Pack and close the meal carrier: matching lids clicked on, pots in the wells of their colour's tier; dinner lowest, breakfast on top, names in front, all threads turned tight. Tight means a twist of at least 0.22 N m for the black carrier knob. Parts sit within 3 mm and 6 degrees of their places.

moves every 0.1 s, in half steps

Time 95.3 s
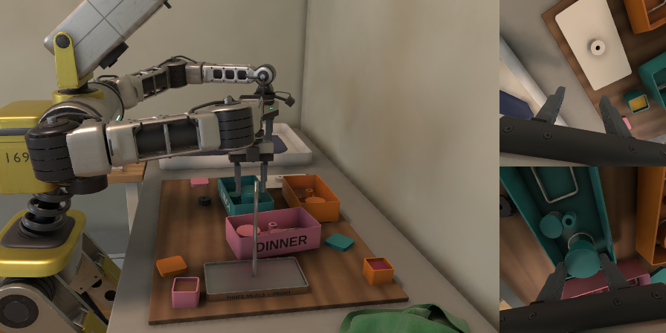C519 R504606514502599486599500513053e493546450 L516595591500600500445500416056e444542603

R498540500
R500528500
R500524500
R500524502
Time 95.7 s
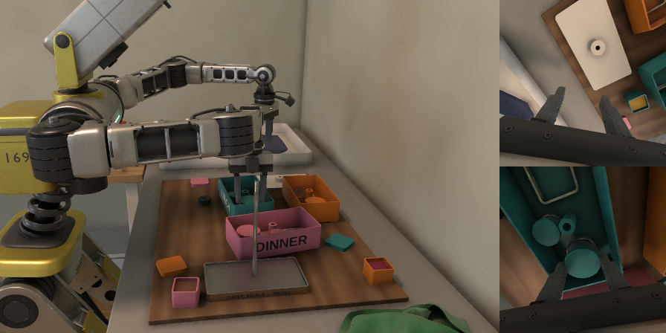C519 R504614514502599487599500513053e493549451 L516595591500600500445500416056e444542603

R500516500
R500506500
hold
hold
R500502500500500500510
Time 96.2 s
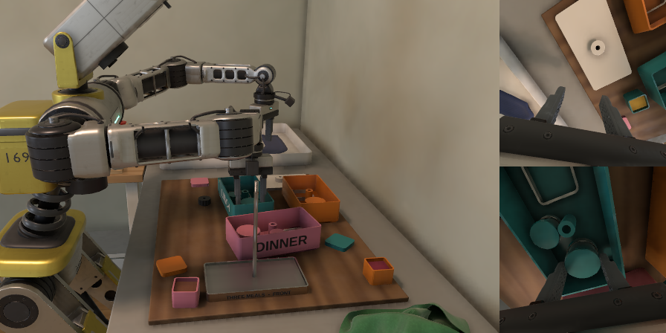C519 R504615514502599486599500513056e493550451 L516595591500600500445500416056e444542603

hold
hold
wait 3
R503472494 L494486497500508500500
R506446485 L486472496498518498500
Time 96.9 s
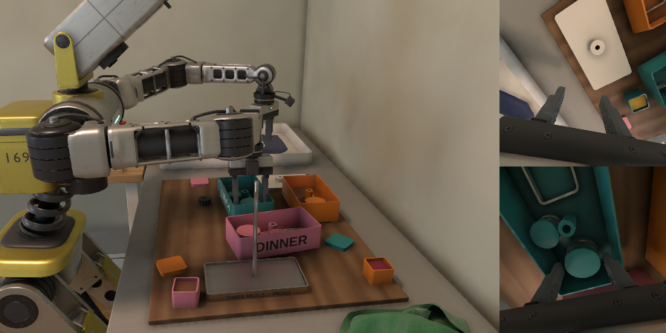C519 R504613514502599486599500513063e493549450 L515595591500600500443500417056e444542603

R515432460502500500500 L481472494497528496500
R524436435504500502500 L477484493497534496500
R533452413504500502500 L475494491496536498500e470498514
R536470404504500501500 L473498491496538498500e474498513
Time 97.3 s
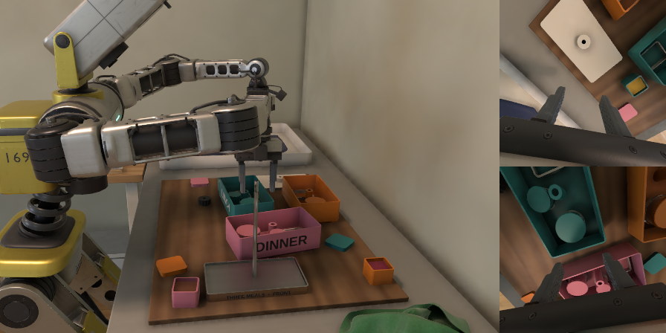C519 R509600501501599489599500513063e495543437 L511590589503600497426500433056e439541606

R539484398504500501500 L473500491494538497500
R539490398504500501500 L473500491494538497515
R537494398 L473500491494538497500
R535494398504500501500 L473500491494538497500
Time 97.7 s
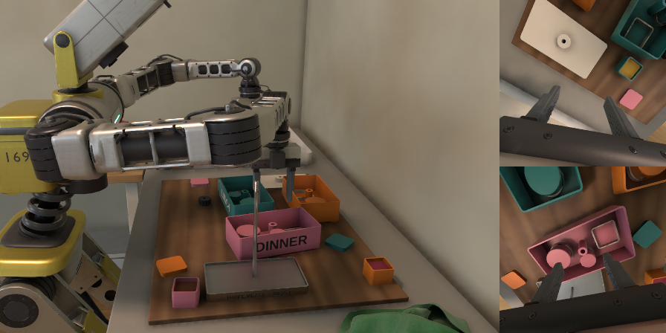C519 R517598482501600492599500513063e494542415 L506590588504600493412500453071e433542608

R533494395 L473500491494538499500
R529494395504500501500 L471500490494538499500
R524494394504500501500 L471500490494536499500
R520494394504500501500 L471500490494536499500
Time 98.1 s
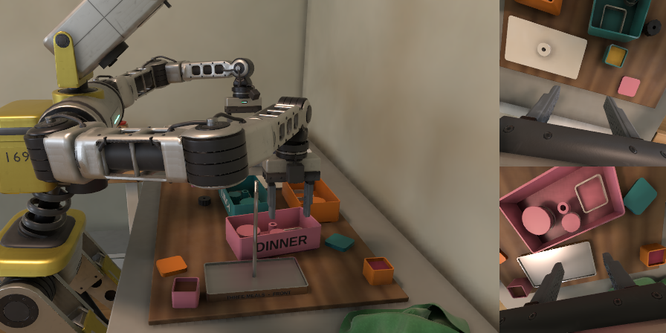C519 R524596457501600495599500513063e488543397 L499590585502599487401500483071e428544610

R516496393504500502500 L473500491494538499500
R512498393 L473500491494538499500
R506498392504500501500 L471500490494538501500
R501498397e447500439 L469500490494538501500
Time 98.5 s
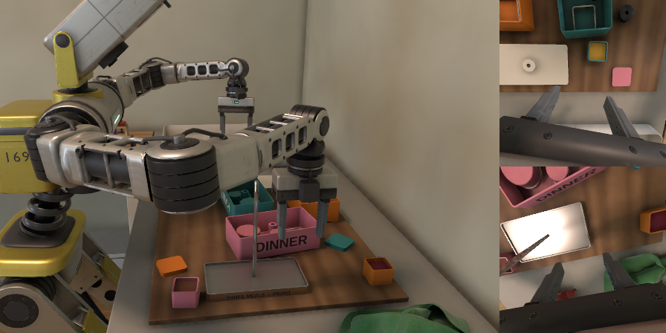C519 R527596434500600499599500513063e478545381 L493590583498599483401500512071e425545611

R497498415502500500500 L471500492496538501500
R496498439502500500500 L471500492496538503500
R496500465 L471500492494536503500
L471500492494536503500
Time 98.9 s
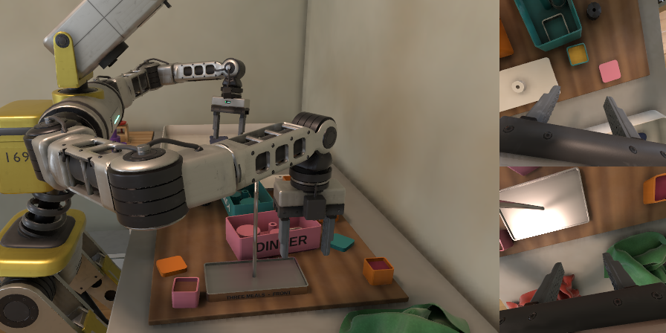C519 R526595420500600501599500513063e471545373 L486590581492598480408500539071e422546612

L471500492496538503500
L471500492496538503500e492494501
L471500492496538503500
L471498492496538503500
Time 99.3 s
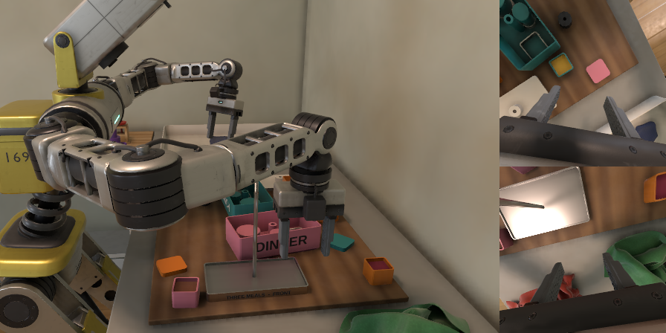C519 R526595420500600500599500513063e471545373 L480590579484597481422500563071e421545612

L469500492495536505500
L469500494495536505500
L470500494496538503500
L470500494498538504500
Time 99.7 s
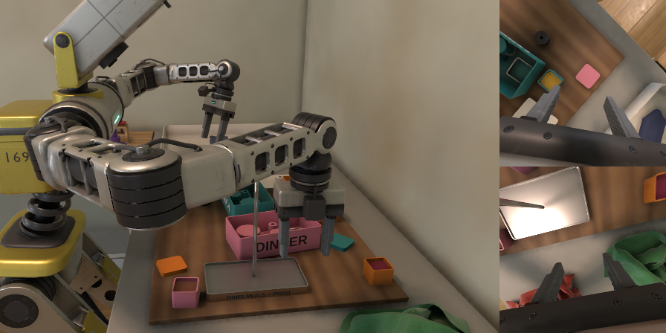C519 R526595420500600500599500513063e471545373 L474590578477596482440500580071e419546612

L470500494497538506500
L470506494497538506500
L470524494497538506500
L470548494499536506500
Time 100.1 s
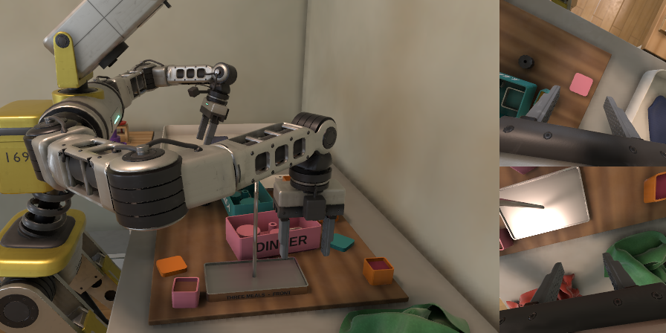C519 R526595420500600500599500513063e471545373 L467592577468594489468500595071e419547612

L478576497499528504500
L486594498499518504500
L494588499500508502500
L498566500
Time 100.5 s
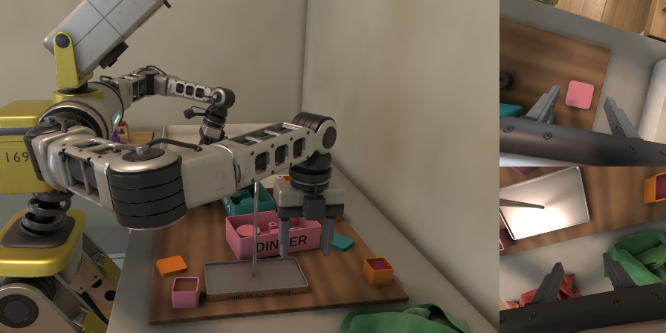C519 R526595420500600500599500513063e471545373 L464608576464593494483500599071e420551613

L500534500
L500512500
hold
hold
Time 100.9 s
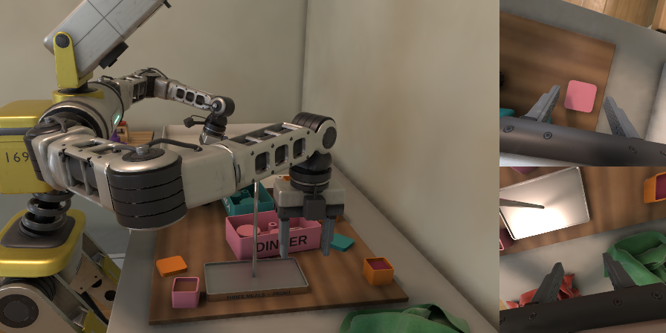C519 R526595420500600500599500513063e471545373 L464614576464593494483500599071e420552612

L500512500e504496501
L500526500e506500501
L500530500e506504499
L500528500e506506499
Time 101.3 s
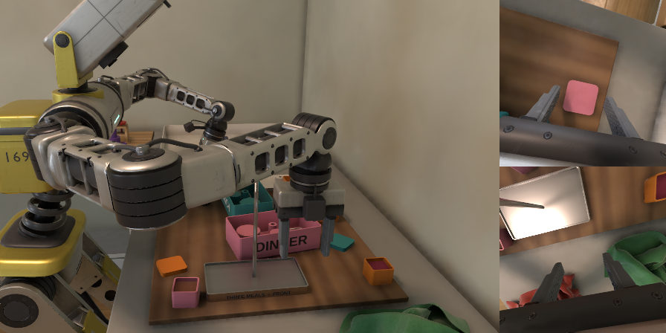C519 R526596420500600500599500513063e471545373 L463619576464593494483500599071e421552612

L500528500e506504499
L500530500
L500520500
hold
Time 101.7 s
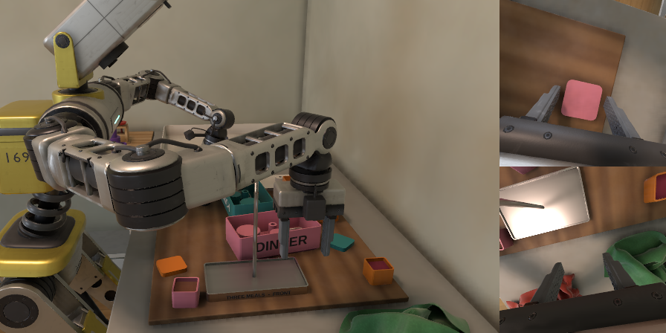C519 R526595420500600500599500513063e471545373 L464624576464593494483500599071e422553612

hold
L500498500500500500460
L500498500500500500460
L500500500500500500460
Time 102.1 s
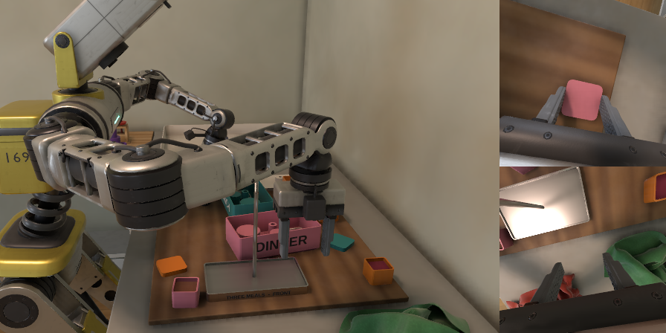C519 R526595420500600500599500513063e471545373 L464624576465593494483500599055e422553612

L500500500500500500490
L500500500500500500490
L500500500500500500490
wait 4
L501474494
L500448484500496500500
L501436458500488500500
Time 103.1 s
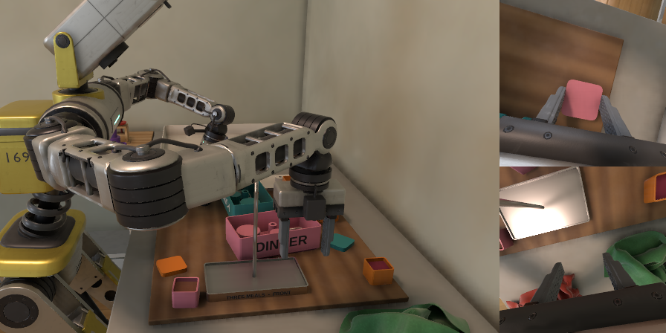C519 R526595420500600500599500513063e471545373 L464619575465593494482500598055e421552612

L503440432500480500500
L505456410500474500500
L505474398500472502500
Re500502500 L506488392498470502500e559488481
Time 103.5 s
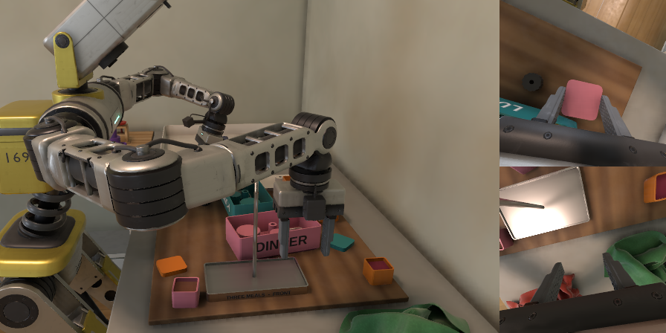C519 R526595420500600500599500513063e471545373 L465609557466593488465499594055e429550610

L504496392498468500500e559488477
L504498392498468500500e562492472
L506498392498468500500
L508498390500468500500
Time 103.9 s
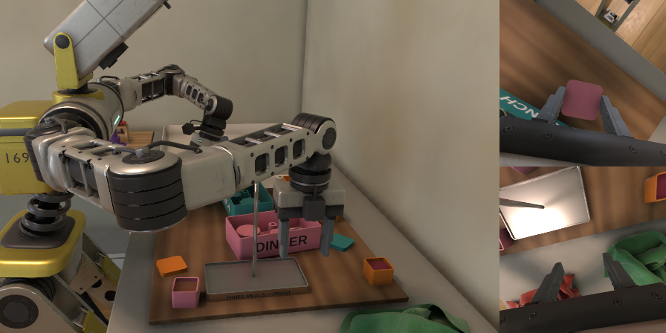C519 R526596420500600500599500513063e471546373 L465609537469593481447500585055e443548604

L506498390500468500500
L506500392498468500500
L508498392498468500500e568492440
L508498392498468498500e567490430
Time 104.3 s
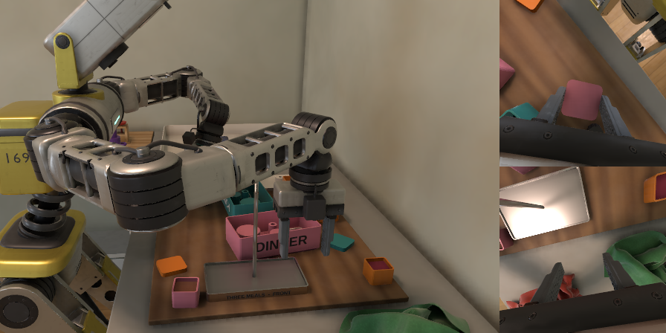C519 R526595420500600500599500513063e471546373 L467608511475593474427499568055e458547593

L508498392500468498500e564488425
R500502500 L508500392498468500500e559492417
L510498390498468500500
L510498392498468498500
